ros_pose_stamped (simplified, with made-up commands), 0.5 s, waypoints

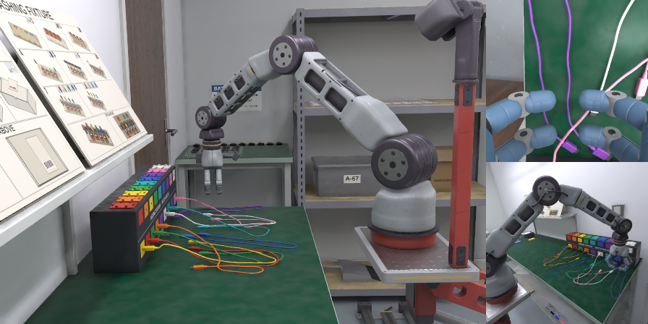R 789 -430 62, 0 0 -100, -10 100 0, 20, tips 19 -17 130, 18 19 130, -18 18 130, -18 -18 131. Base. Camera 656 1373 476, 2 -99 -17, -100 -1 -2
pose: {position: {x: 0.7885, y: -0.4301, z: 0.0621}, orientation: {x: -0.048, y: 0.999, z: 0.000, w: 0.002}}
gripper: {position: 0.0197}
thumb: {thumb_x: 0.0187, thumb_y: -0.0171, thumb_z: 0.1303}
index: {index_x: 0.0184, index_y: 0.0186, index_z: 0.1302}
middle: {middle_x: -0.0184, middle_y: 0.0185, middle_z: 0.1303}
ring: {ring_x: -0.0184, ring_y: -0.0180, ring_z: 0.1305}
base: {forward: 0.0000, left: 0.0000, turn_left: 0.000}

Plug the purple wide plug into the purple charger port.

pose: {position: {x: 0.7547, y: -0.4310, z: 0.0127}, orientation: {x: -0.066, y: 0.998, z: 0.000, w: 0.003}}
gripper: {position: 0.0170}
thumb: {thumb_x: 0.0187, thumb_y: -0.0162, thumb_z: 0.1301}
index: {index_x: 0.0184, index_y: 0.0164, index_z: 0.1303}
middle: {middle_x: -0.0184, middle_y: 0.0163, middle_z: 0.1304}
ring: {ring_x: -0.0184, ring_y: -0.0162, ring_z: 0.1306}
